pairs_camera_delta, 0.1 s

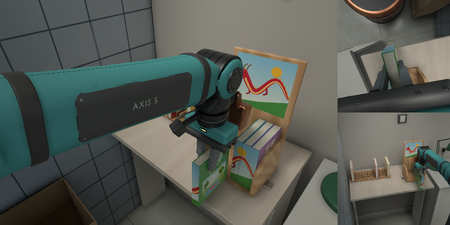R 92 118 545, 2 85 53, -70 -36 62, 22. Base. Camera 1350, -6 -83 -55

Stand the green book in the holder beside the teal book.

position x=+19 y=-12 z=+14 grip=-22 | base forward=+0 left=+0 turn_left=+0.0
